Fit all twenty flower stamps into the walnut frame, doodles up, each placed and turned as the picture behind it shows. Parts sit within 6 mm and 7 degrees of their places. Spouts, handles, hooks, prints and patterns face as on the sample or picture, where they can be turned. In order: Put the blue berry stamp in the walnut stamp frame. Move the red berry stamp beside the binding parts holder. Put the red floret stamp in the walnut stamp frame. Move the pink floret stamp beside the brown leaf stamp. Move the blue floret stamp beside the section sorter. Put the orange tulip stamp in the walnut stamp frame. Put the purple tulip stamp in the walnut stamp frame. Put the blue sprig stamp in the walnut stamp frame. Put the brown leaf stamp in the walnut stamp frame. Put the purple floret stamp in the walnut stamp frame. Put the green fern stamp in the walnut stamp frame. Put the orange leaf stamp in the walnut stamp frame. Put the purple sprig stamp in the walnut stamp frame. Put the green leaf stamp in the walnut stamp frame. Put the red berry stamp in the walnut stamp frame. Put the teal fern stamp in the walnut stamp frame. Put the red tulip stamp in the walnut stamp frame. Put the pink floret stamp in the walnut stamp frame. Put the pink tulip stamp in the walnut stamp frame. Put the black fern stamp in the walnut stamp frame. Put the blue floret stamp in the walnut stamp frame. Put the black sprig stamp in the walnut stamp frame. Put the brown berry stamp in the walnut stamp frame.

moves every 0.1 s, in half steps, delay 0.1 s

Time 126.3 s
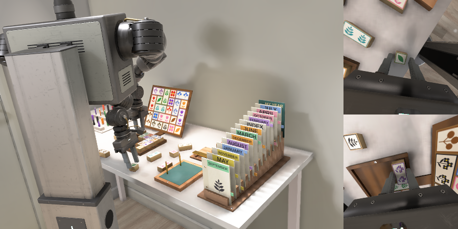C519 R438652630500600500569500573030e470547591 L439655542517598491453500412044e393571597

R504508504500500500510 L500504500500500500478
R504502504500500500504
hold
hold
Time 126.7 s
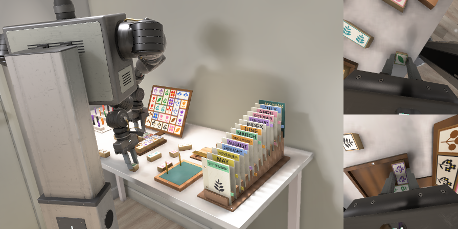C519 R439654631500600500569500573036e469549591 L439656542517598491453500412031e392572597

hold
hold
hold
hold
R500482500 L500486500
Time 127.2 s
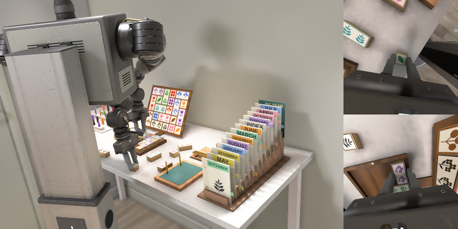C519 R439655631500600500569500573034e469549591 L439656542517598491453500412030e392572597

R502468498 L500472502
R509460493 L499464514500502500500
R522468480500500500510 L497464530500504500500
R541476466500498500500 L495468556500506500500
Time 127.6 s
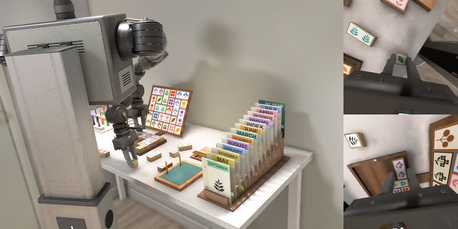C519 R440649630500600500569500573034e473545592 L439651544517598491452500412030e393569599

R561486452 L494472582500508500500
R582492438500496500500 L491476610500510500500
R597498427 L490480628500512500500
R606502424500496502500 L491484636500512500500
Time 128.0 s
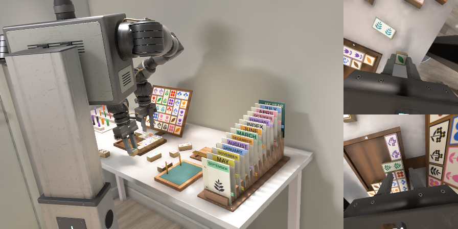C519 R456646618500600501567499574044e497539591 L438645565517598490446500416030e382559611

R610504424498496502500 L491486640500514500500
R610504426498496500500 L491488638500514500500
R611504428 L489492638500514500500
R613504432500496500500e613504434 L489494636500512500500
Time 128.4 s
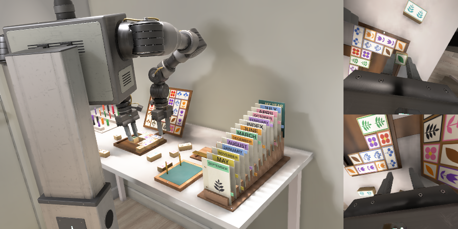C519 R475647605500600500565500576044e515538585 L436642590515598488439500421030e373552616

R617504437 L490498630500512500500
R618504441498496500500 L492500608500510498500
R620502443498496500500e597500413 L494504586502508498500
R620500445500496500500e594500405 L494510558502506500500
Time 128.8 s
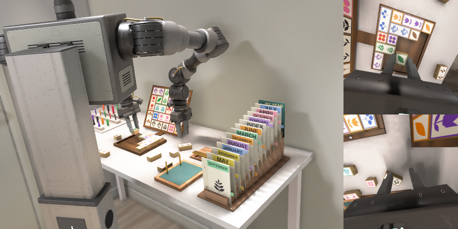C519 R499647592500600500563500577044e536537572 L434642614515598486433500425030e370545619

R620500447 L497514536
R619498455500496500500 L498518516
R614498459e559496411 L500520504
R598498467 L500516500
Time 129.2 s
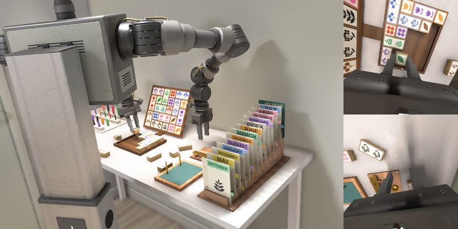C519 R525647581500600500561500579044e556536549 L434646620514598487432500427030e372546619

R579500473500498500500
R554500483
R533502491
R514506497
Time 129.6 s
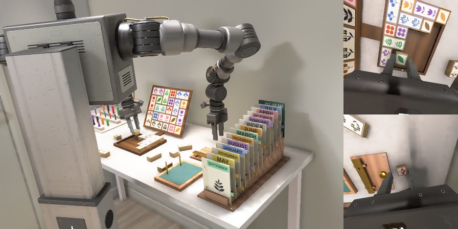C519 R537647578499600500560500580044e561535540 L434647620514598487432500427030e372547618

R504510498
hold
hold
hold
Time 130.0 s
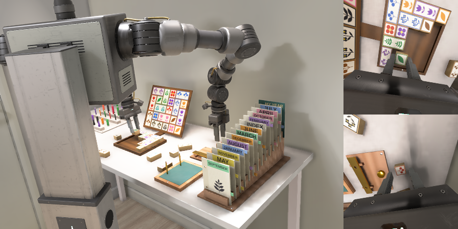C519 R538649577500600500560500580044e561536540 L434647620515598487432500427030e372547618

R500510498 L500512500
R500520496 L500526500
R500528496 L500534498
R500530498 L502532498
R500524498 L502524496
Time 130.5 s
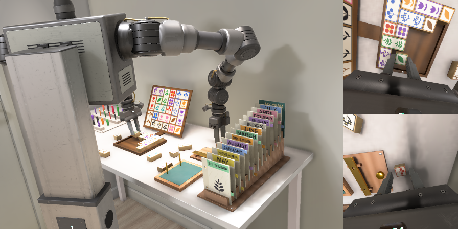C519 R538652577500600500560500580044e560538540 L434651620515598487432500427030e373550617

R500516498 L502514498500500500510
R498508498 L500506498500500500504
R498504500500500498478
R498500502
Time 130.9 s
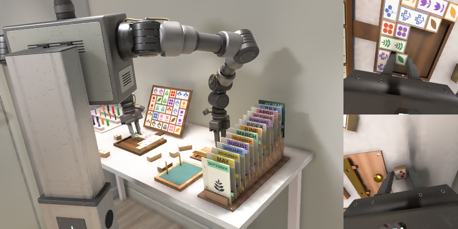C519 R538656576500600500560500580044e559540541 L434654620514598486432500427034e375552616

R498500502500500500500
R500500502
hold
hold
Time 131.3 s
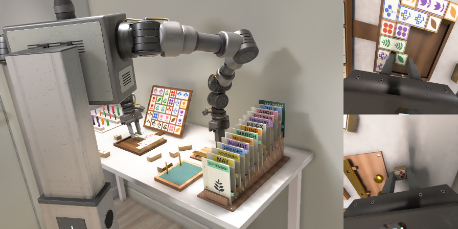C519 R538656577500600500560500580030e559541541 L434654620514598486432500427034e374552616

hold
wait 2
R500486500 L500492500517496486500
R498474500 L500484500531492473500
R486462503 L500484502524494476500
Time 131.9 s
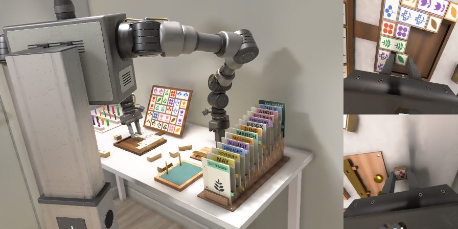C519 R538656577500600500560500580030e559540541 L434654620517598490432504426034e372552617

R469462507500502500500 L503494506511498489500
R448468515 L511500511502500496500
R427480523500502500500 L513500513
R399486528500502500500 L509486507
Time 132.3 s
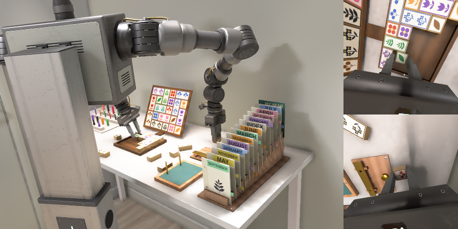C519 R531648579500600500561500579030e558537544 L435652621528596502436520426034e364553618

R380488533500504500500e448508581 L498470500
R368490534500504500500 L487462489500500502500
R368492536498504500500 L478464476500502504540
R370494536 L468472459499502506540
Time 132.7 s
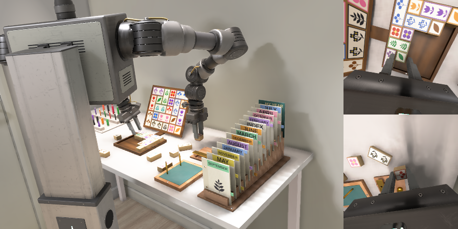C519 R510646584500600500563500578030e550539557 L435647621527596502436520426034e363549619

R372496536500504500500 L454480439501504508540
R374496534 L437486420501506512540
R370494534500504500500 L427488405501506514527
R370494534500504500500e391510568 L419490398501506514500
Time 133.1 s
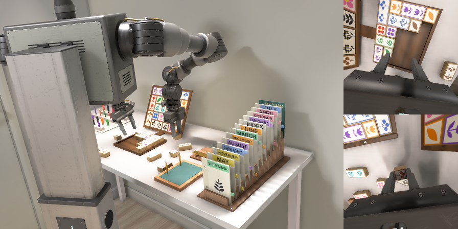C519 R481645593500600500565500576030e527544577 L425643607521598502432516428071e357546621

R372494534500504500500 L419494398499506514500
R376494534502504500500 L419496398498508516500
R380496533 L421496398498508516500e522506496
R401498527500502500500 L423498398498508516500e537510493
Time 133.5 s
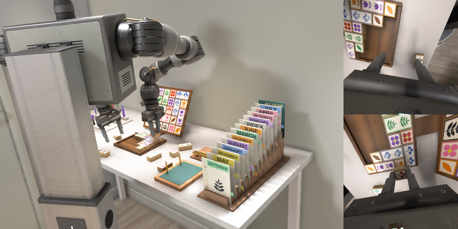C519 R459644599500600500567500574030e510545585 L410641590513599501429510431077e356547621

R419500522500502500500 L427498403498506516500
R446504515 L438500418499506514500
R467508509502502502500 L450500435499504510500
R485514505 L466502457499502508500
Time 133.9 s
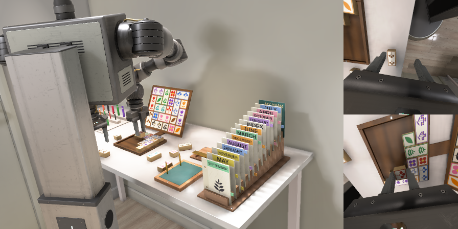C519 R442644603500600500568500573030e493547590 L396641571504600500425503434077e363550619

R496516502 L479504472
R500512500 L491508487
L497510494
hold
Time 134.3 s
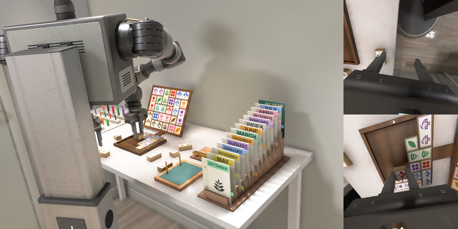C519 R440647604499600500569500573030e492549590 L391641565500600500424500435077e367553617

hold
hold
R500514500
R500526500498500498500
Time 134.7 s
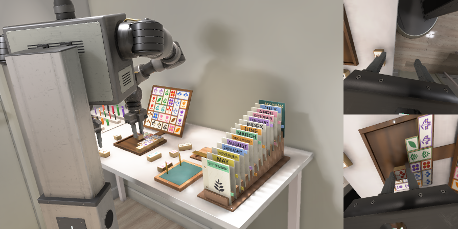C519 R440647604499600500569500573030e492549590 L391642564500600500424500435077e367554617

R500534498
R502532498
R502524498
R502512498502500500510
